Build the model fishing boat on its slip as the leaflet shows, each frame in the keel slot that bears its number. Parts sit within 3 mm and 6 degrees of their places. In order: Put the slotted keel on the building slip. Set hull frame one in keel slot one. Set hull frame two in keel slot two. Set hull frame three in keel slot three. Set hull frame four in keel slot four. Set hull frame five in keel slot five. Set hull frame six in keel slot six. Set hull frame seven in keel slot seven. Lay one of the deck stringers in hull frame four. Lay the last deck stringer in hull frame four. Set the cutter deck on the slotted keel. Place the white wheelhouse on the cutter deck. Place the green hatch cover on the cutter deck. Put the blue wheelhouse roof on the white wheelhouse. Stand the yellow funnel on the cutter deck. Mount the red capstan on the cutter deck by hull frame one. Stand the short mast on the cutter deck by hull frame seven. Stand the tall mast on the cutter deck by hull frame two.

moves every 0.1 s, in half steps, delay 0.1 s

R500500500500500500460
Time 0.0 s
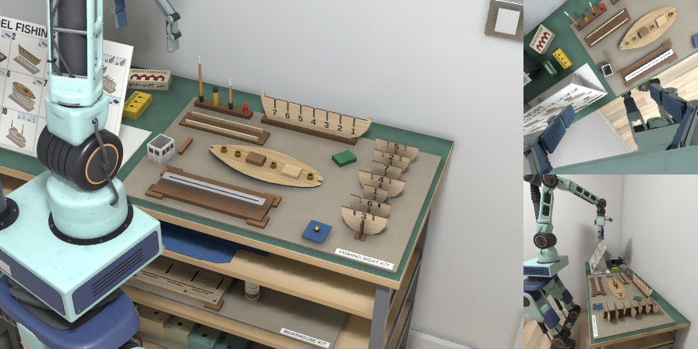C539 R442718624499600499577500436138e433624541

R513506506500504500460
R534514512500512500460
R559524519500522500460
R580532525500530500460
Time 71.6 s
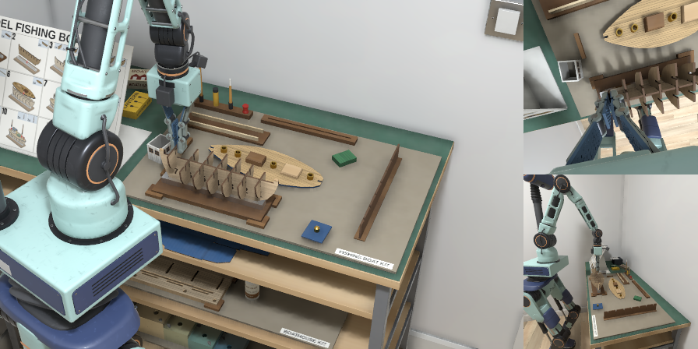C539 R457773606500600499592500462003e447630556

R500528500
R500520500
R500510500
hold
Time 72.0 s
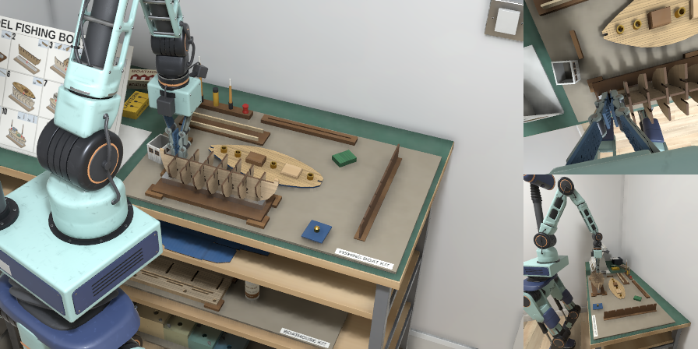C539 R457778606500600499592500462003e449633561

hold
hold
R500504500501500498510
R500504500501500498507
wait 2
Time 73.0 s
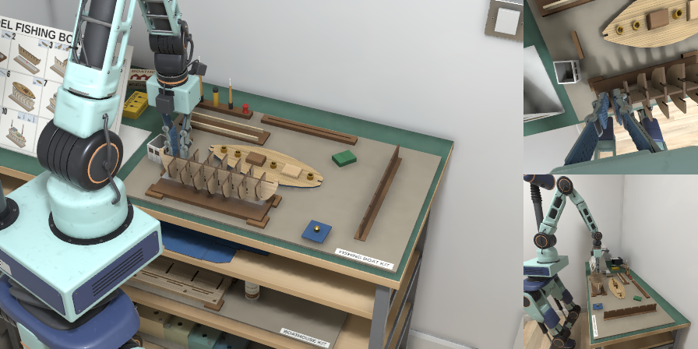C539 R457775606500600500592499462013e447631558

R516474528499464502500
R520490539499460502500
R523504542500462500500
R523510542500462500500
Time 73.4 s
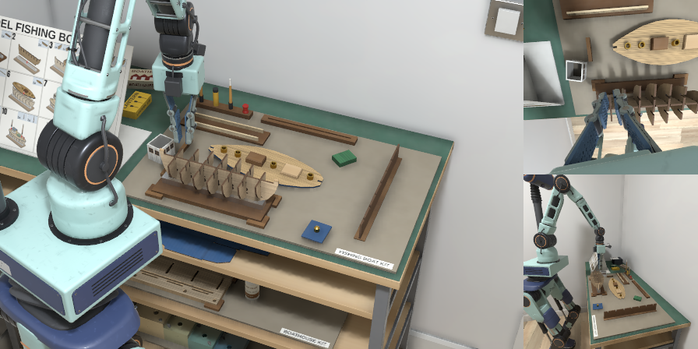C539 R460768612500600499599500484013e449631556

R522514540500462500500e537524527
R523516542501462498500e537526527
R522516540501462498500
R522516540501460498500
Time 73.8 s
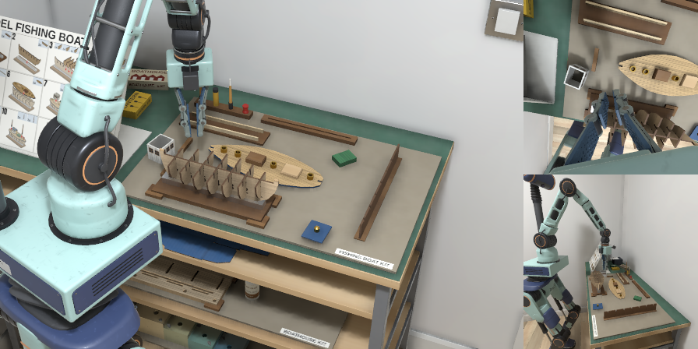C539 R465771621500600499599500513013e456636562

R522516540500462500500
R523518542500462500500
R524518540501462498500
R522518540501462498500
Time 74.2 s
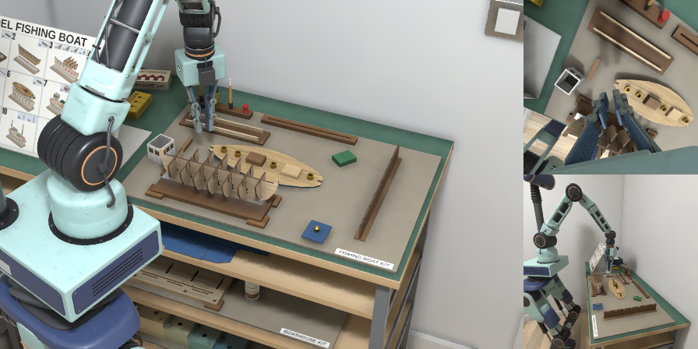C539 R469775630500600499591500541013e463642568

R522516540501462498500
R523516542500462500500
R523516539500462500500
R522518540503462500500
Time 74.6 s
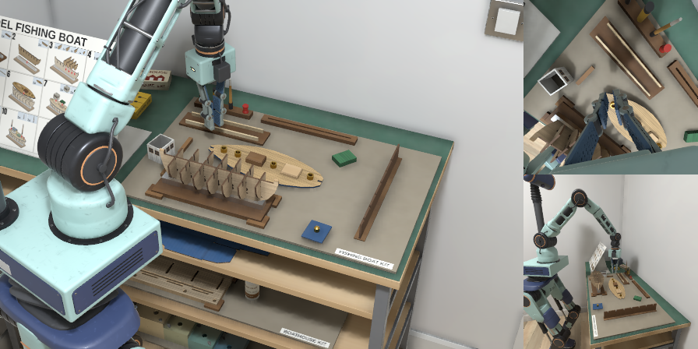C539 R474778639500600499576500566013e470650573

R523518539503462500500
R520518539500462500500
R518524535500464500500
R514532527501468498500
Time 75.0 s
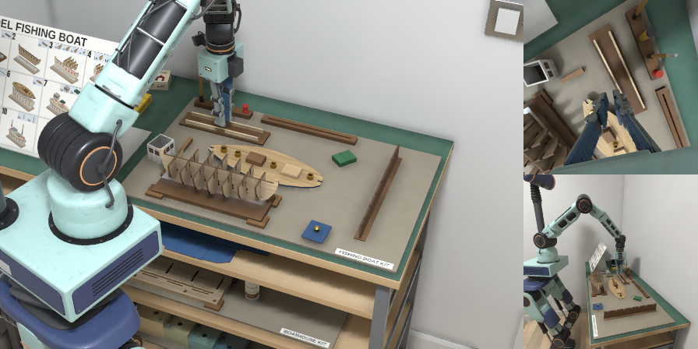C539 R479782647500600499553501585013e475658578

R510528516501476498500
hold
hold
hold
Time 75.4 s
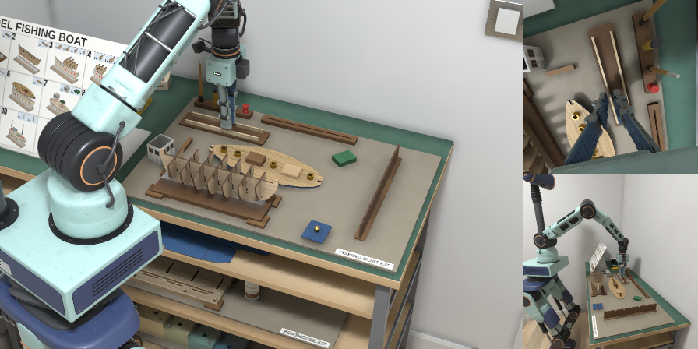C539 R481788651500600499538500593013e478664581

hold
R500506497
R498514496499500502500
R497518498
